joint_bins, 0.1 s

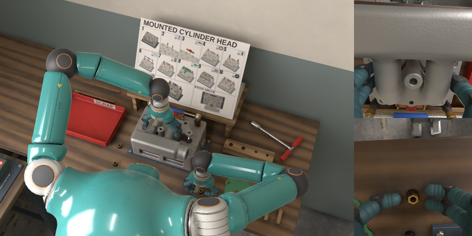R joints 62 58 -77 131 60 -81 2, 296 -161 0, 0 1 -100, 9 100 1, 33, tips 0 -26 129, 12 24 131, -12 24 131. L joints 127 40 -104 106 -65 64 165, 393 9 208, 0 0 -100, 10 100 0, 101, tips 0 60 146, 12 -58 147, -12 -58 147. Torso joints 471. Base. Camera -434 -298 1531, 55 17 -82, 26 -96 -2

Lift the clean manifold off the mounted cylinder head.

128 128 128 128 128 128 128 67 128 128 128 128 128 128 128 128 128 132 131 131 126 133 134 125 173 128 128 128 128 128 128 128 128 128 128 128 128 128
